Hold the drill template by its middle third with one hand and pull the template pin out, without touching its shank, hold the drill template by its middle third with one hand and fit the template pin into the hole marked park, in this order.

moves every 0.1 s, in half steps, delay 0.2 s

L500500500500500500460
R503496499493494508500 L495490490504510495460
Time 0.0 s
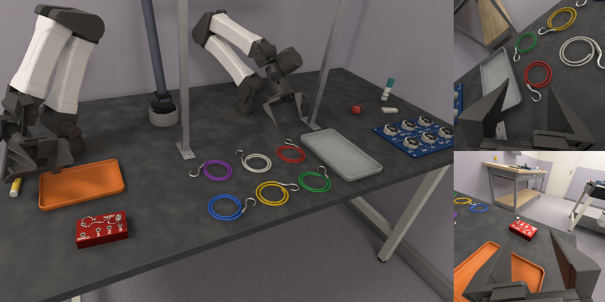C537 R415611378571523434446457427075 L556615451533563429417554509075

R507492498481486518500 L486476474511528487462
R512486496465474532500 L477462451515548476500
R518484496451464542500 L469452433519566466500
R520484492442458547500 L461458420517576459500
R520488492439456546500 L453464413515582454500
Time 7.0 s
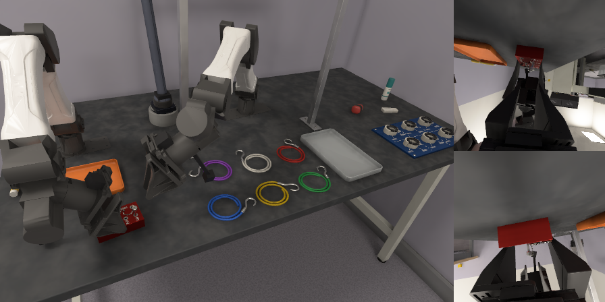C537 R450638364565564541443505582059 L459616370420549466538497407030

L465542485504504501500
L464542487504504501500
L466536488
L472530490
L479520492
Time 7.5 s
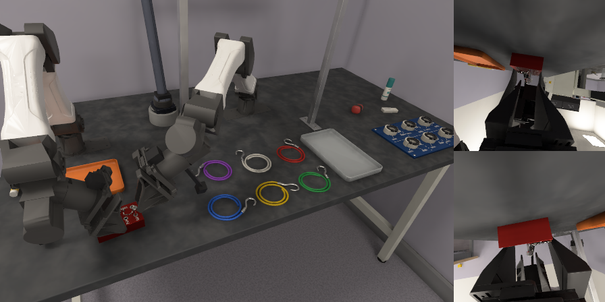C537 R450638364565564541443505582059 L452624367418549469535500407030

L487514495
hold
hold
hold
L496508499503500499470
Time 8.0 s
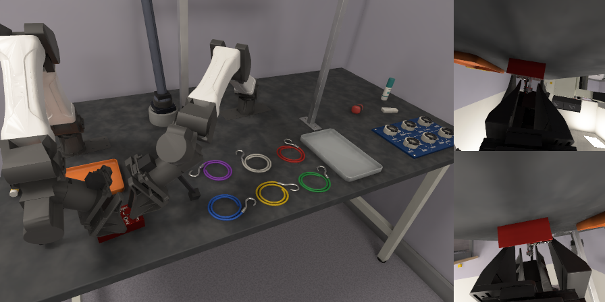C537 R450638364565564541443505582059 L449627366418548469535500406030

L496510499
hold
hold
hold
hold
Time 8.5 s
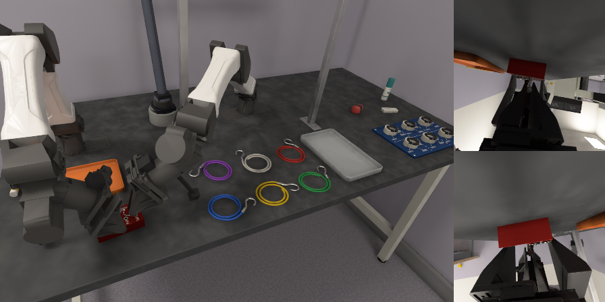C537 R450638364565564541443505582059 L449627366418549470534500406011

hold
L491466490490502505500
L483428483481504510500
L481412482479504511500
L481402482
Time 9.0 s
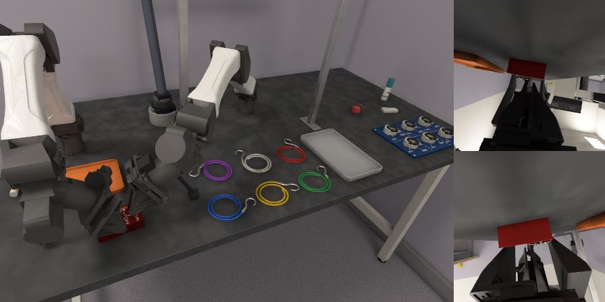C537 R450638364565564541443505582059 L449626366418548470534500406011

L486412486484504509500
L491430490490502505500
L489442500495500502500
L490454509497500501500
L488474521498500499500
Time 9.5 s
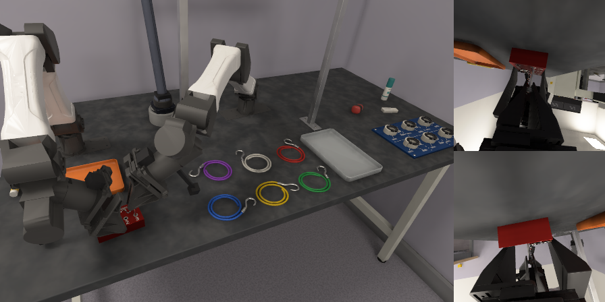C537 R450638364565564541443505582059 L449620366418549470535500406011

L485494529
L487508529
L490512522
L494506511
L496498505
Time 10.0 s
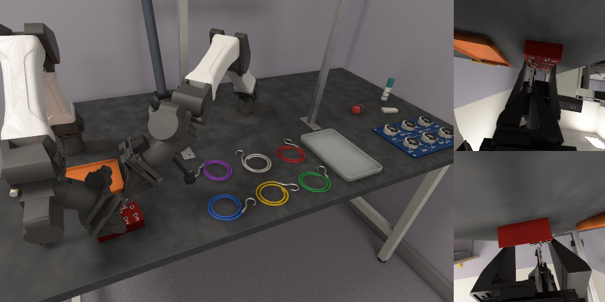C537 R450638364565564541443505582059 L446619372418549470535500406011

hold
L498488499
hold
hold
hold
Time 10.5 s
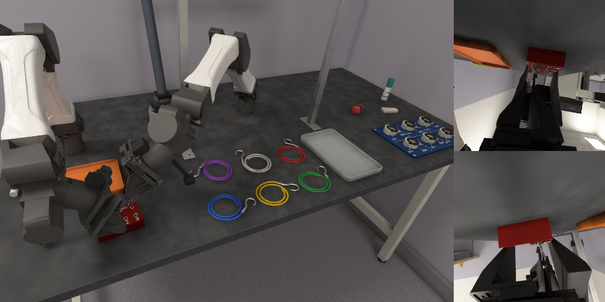C537 R450638364565564541443505582059 L446621372418549470535501406011

hold
L498490499499500502500
L497498501500500500500
L492504504
L499510497500500500500
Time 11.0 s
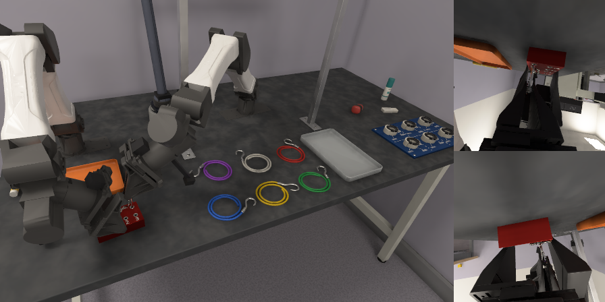C537 R450638364565564541443505582059 L446621373418549470535501406011

L503516499
L497522503
L498528506
hold
hold
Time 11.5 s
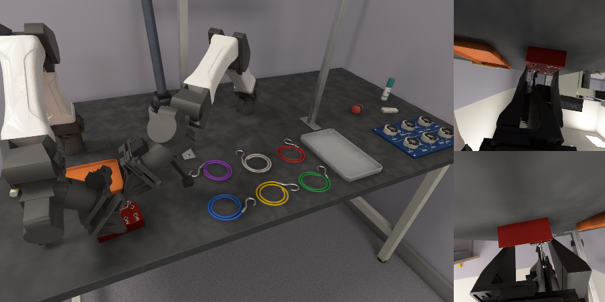C537 R450638364565564541443505582059 L445621371417547469534499406011

hold
L508522513
L512516515506498496500
L512516515
L515516512
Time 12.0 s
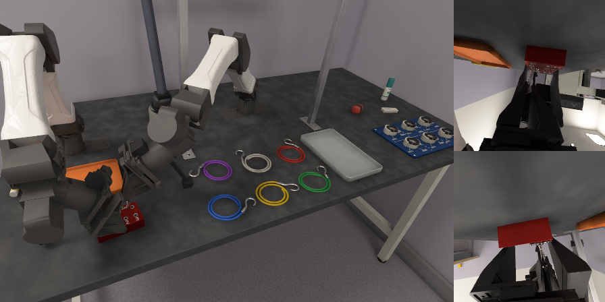C537 R450638364565564541443505582059 L446621372417547469535498406011

L514516507
L514518507
L505522508
L499528508508498496500
L502524505
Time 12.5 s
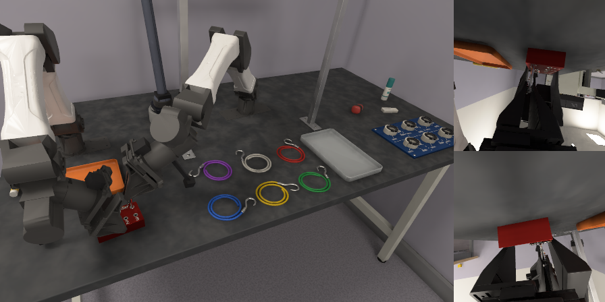C537 R450638364565564541443505582059 L446621372417547469534498406011

hold
hold
hold
L509550512515498493500
L513584522524496485500
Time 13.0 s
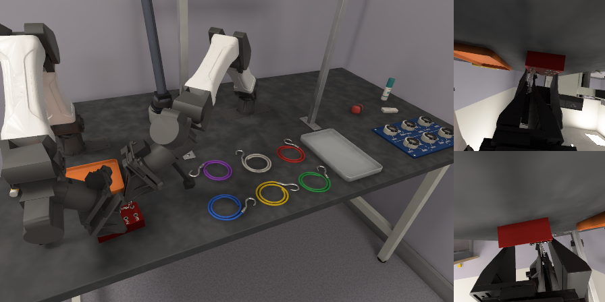C537 R450638364565564541443505582059 L446622372418547469535498406011

L521620542535494481500
L539646557543492475500
L545664570551492472500
L549670582556492469500
R492522504 L550672584557492467500
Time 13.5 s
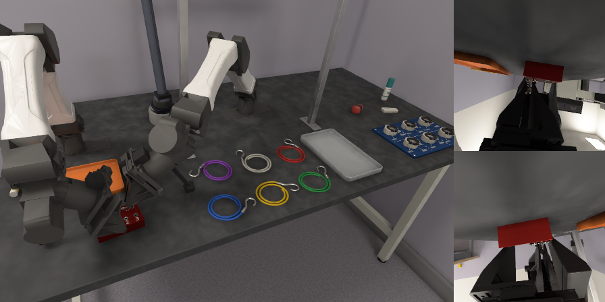C537 R450638364565564541443505582059 L446628372419550470535501406011

R495516502500498506500 L546662578553492470500
R496512501501498504500 L538618554540494478500
R497508501501498503500 L519572535526496486500
R499506502499498502500 L511546523518498492500
L509528512513498494500
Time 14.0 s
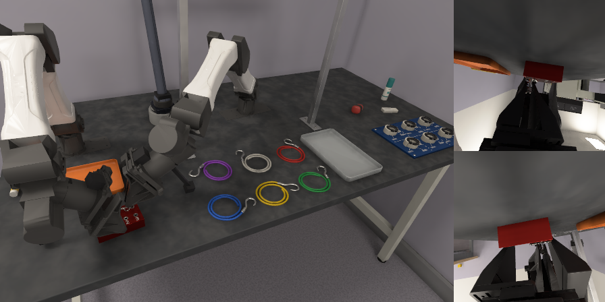C537 R450638364565564541443505582059 L446627372418549470535500406011

R500504500499500502500 L502526513512498496500
L507526511512498496500
L507526511
hold
R498504499499500502515 L502524511510500495519
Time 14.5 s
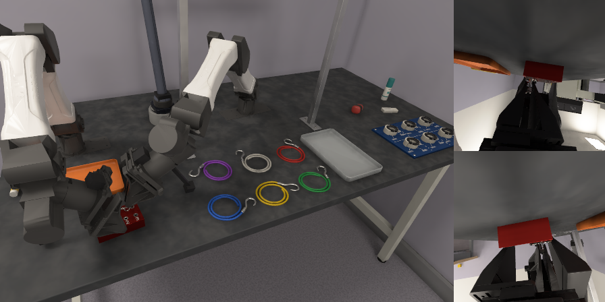C537 R450638364565564541443505582059 L446627372419549470535500406011

R500502500500500500500 L504514506505500498500
L501502503500500500500
R504500501 L499502502
R502498501 L501498503
R497488497 L511488506
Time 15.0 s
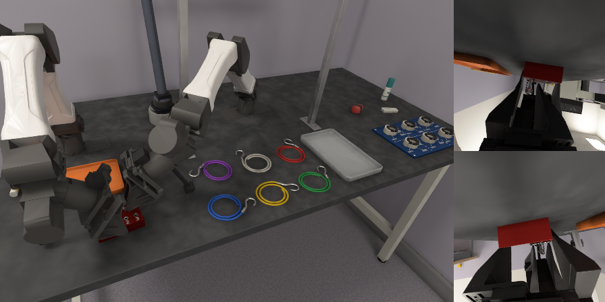C537 R450638364565564541443505582074 L446627372419550470535500406030

R493474495 L522476510
R490452492 L541462515
R486438491 L555452520
R487434489 L564448523
R488444491 L563450525
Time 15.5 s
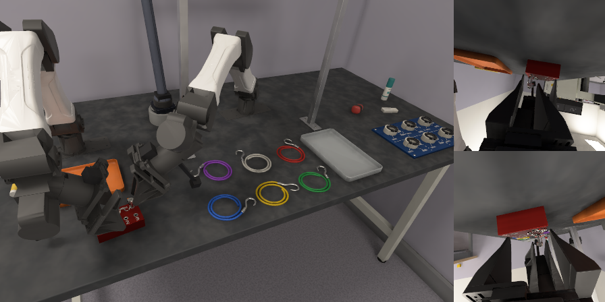C537 R448630363565564541443505582074 L453622375419550470535501406030

R491466495 L555458524
L543468522
R498494499 L526480516
hold
hold
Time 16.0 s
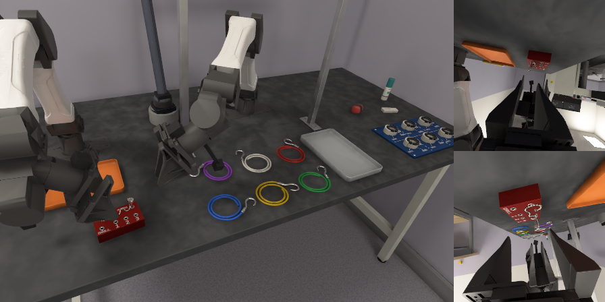C537 R447624363565564541443505582074 L465613379419550470535500406030

L504494501
hold
hold
L501492503
hold
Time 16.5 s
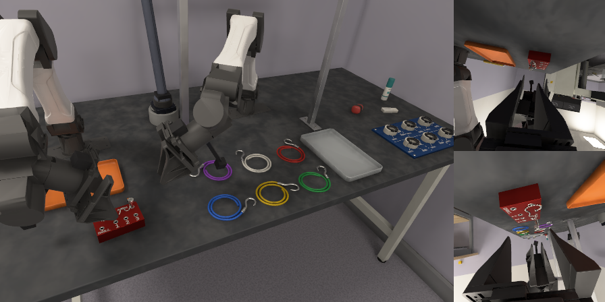C537 R447624363565564541443505582074 L465614379419550470535501406030

hold
hold
hold
hold
hold
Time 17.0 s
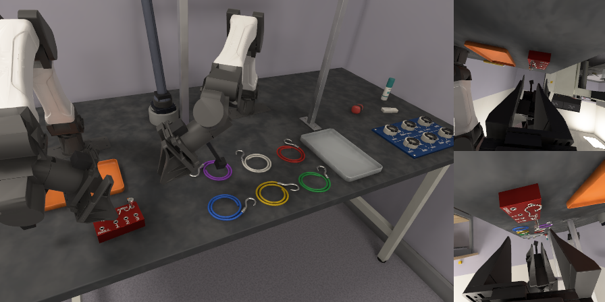C537 R447624362565564541443505582074 L465613379419550470535501406030

hold
hold
hold
hold
hold
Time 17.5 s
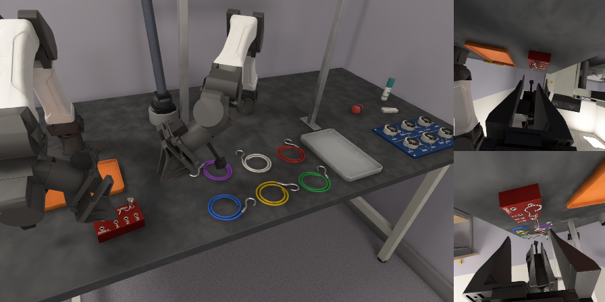C537 R447624362565564541443505582074 L465613379419550470535501406030

done
